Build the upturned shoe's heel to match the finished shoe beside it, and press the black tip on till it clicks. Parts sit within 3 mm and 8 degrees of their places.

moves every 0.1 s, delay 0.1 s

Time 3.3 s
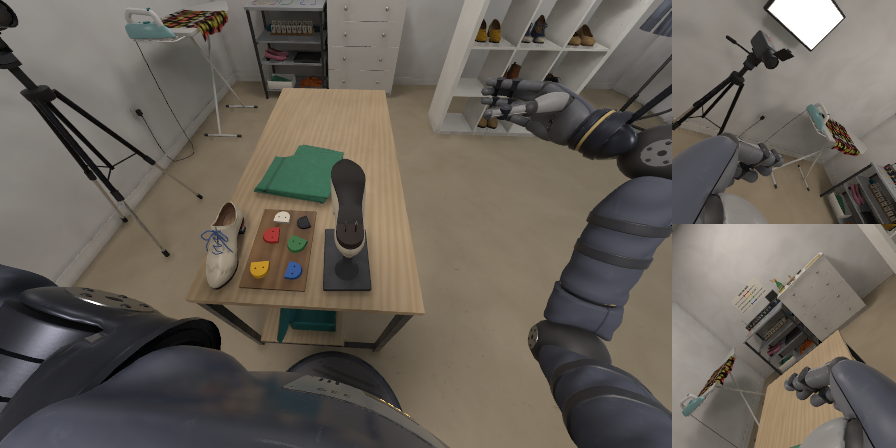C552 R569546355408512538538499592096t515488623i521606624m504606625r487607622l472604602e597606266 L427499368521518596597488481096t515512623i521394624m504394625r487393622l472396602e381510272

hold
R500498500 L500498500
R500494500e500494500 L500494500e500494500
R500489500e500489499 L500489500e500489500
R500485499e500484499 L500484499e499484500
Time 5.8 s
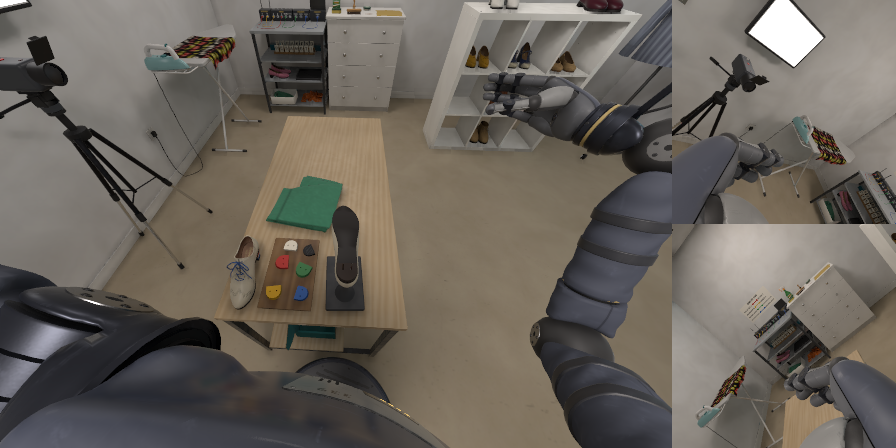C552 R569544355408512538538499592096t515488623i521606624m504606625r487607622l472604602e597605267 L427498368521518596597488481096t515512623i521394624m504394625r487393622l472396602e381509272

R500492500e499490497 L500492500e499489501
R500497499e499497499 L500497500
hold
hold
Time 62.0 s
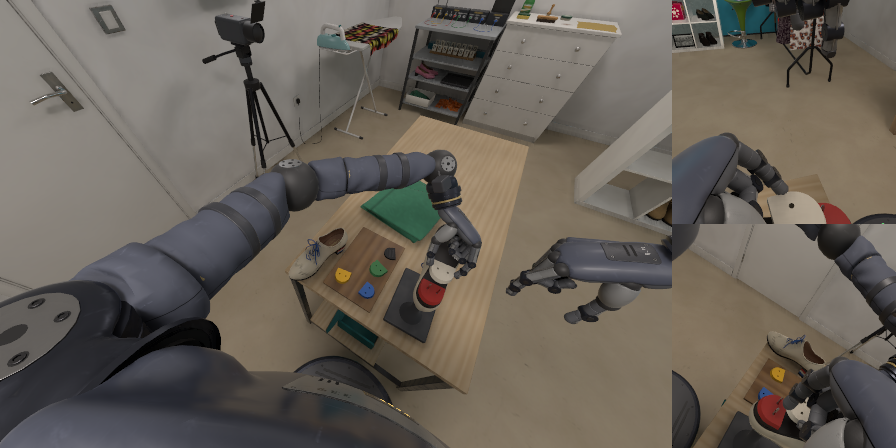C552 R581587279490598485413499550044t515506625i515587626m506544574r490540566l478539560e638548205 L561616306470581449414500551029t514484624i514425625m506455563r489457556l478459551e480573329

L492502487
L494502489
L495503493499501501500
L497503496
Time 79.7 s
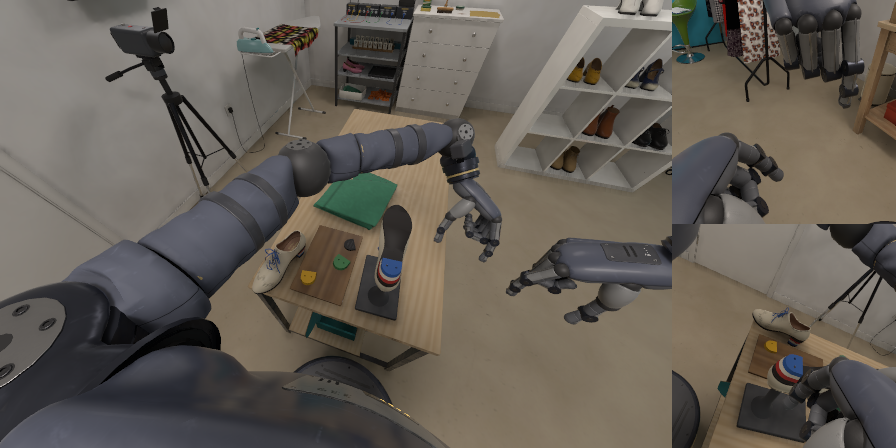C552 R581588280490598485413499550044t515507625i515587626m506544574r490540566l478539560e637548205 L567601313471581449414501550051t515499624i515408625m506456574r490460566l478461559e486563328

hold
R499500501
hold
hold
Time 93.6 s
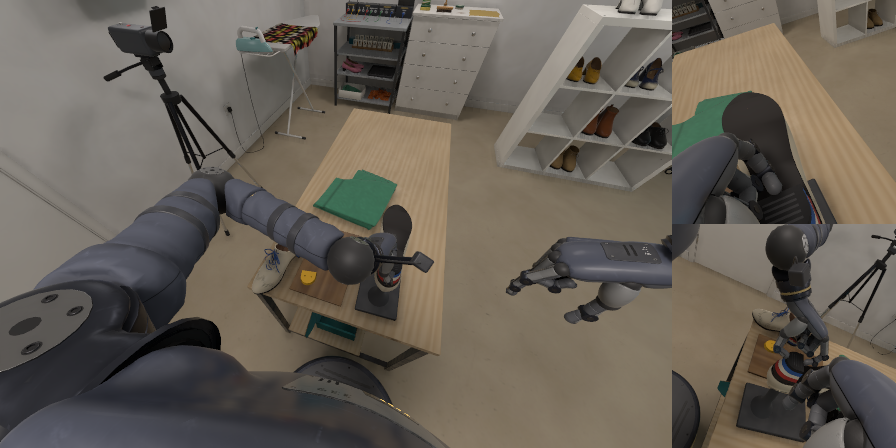C552 R581587280490598485413499550044t515507625i515587626m506544574r490540566l478539560e638548205 L535622312536593490473500404021t516478607i517429609m506455563r490457556l478458551e440580331

L499493499t499505500i500497499
L499489500t499506500i499494499m500500501r500500501l500500501
L497482501t499510508i499487510m500501505r500502503l500501501
L493475502t500510512i499489512m500501506r500501503l500502505
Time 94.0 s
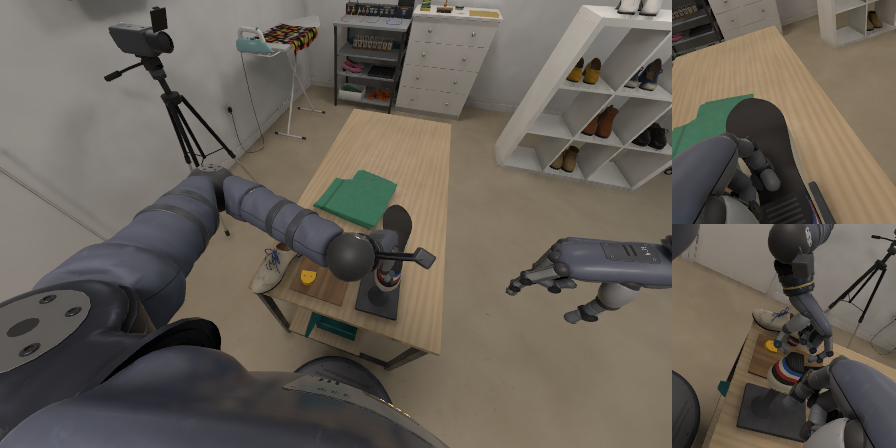C552 R581587280490598485413499550044t515507625i515587626m506544574r490540566l478539560e638548205 L535618312537592490473500404030t515484608i516424609m506455563r490457557l478458552e440579332

L483472505i500494509m500500506r500502506l500501503e483479504
L475473507t499503505i500497504m500500506r500501505
L475479507m500500505r500500504l500500502
L478486506t500501501r500500502
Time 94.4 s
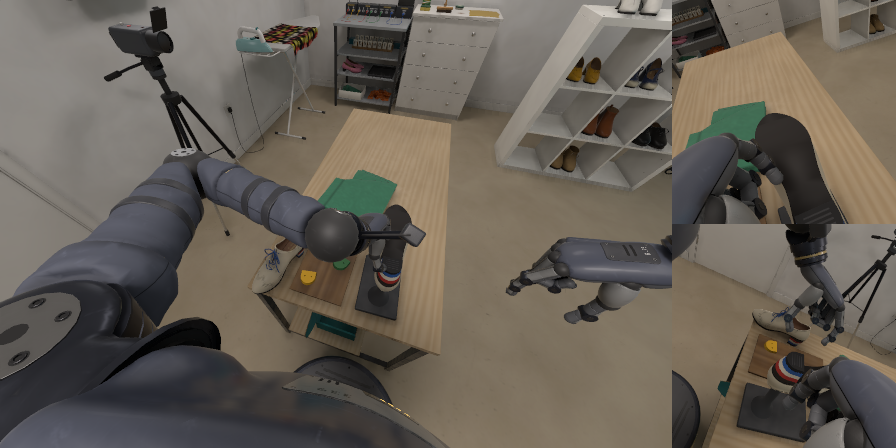C552 R581587280490598485413499550044t515507625i515587626m506544574r490540566l478539560e638548205 L525606314537592490473500404044t515493620i515413621m506456572r490459564l478460555e430570333

L484492504m500500502r500500502
L490495503l501500502
hold
hold
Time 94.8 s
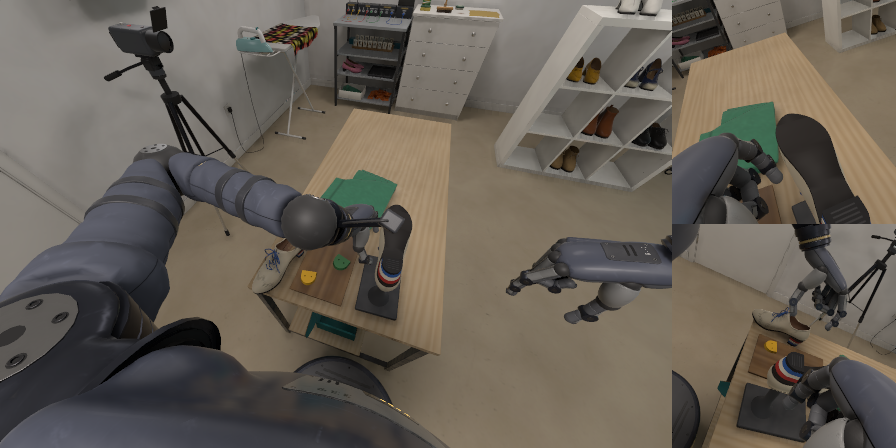C552 R581587280490598485413499550044t515507625i515587626m506544574r490540566l478539560e638548205 L520603316537592490473500404045t515494620i515412621m506456574r490459565l479460558e423567331

L500500500l500500501
hold
Ll500501501
hold
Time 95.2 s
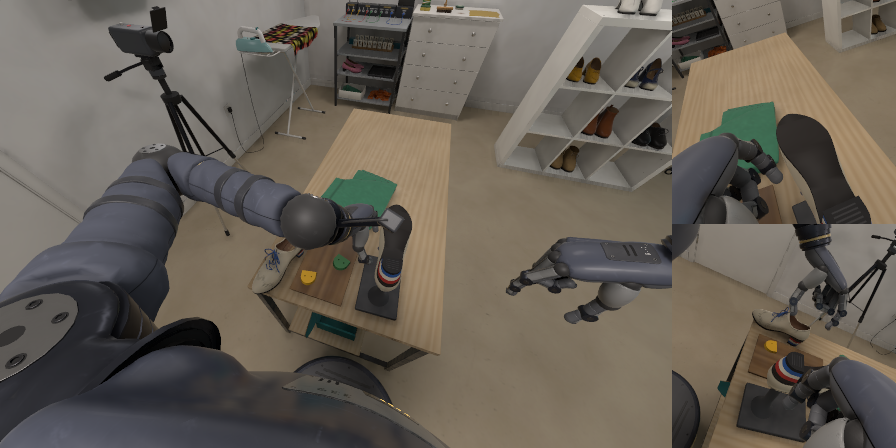C552 R581587280490598485413499550044t515507625i515587626m506544574r490540566l478539560e638548205 L520603316537592490473500404045t515494620i515412621m506456574r490459566l479460559e423567331

hold
hold
hold
hold
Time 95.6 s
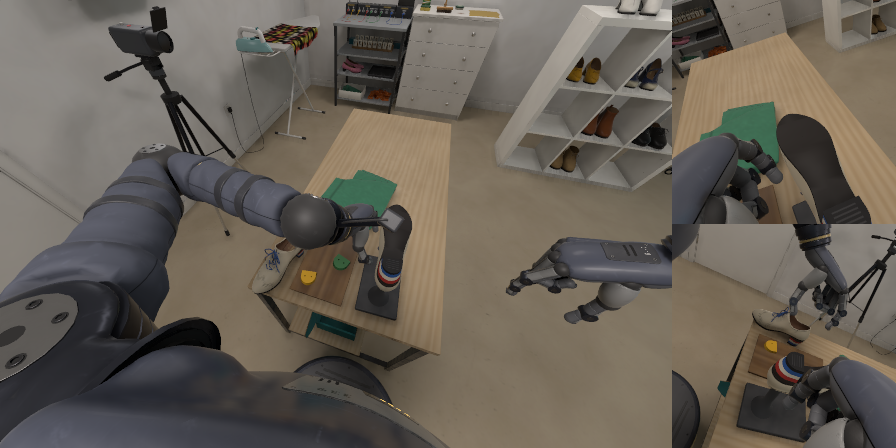C552 R581587280490598485413499550044t515507625i515587626m506544574r490540566l478539560e638548205 L520603316537592490473500404045t515494620i515412621m506456574r490459566l479461559e423567331

done
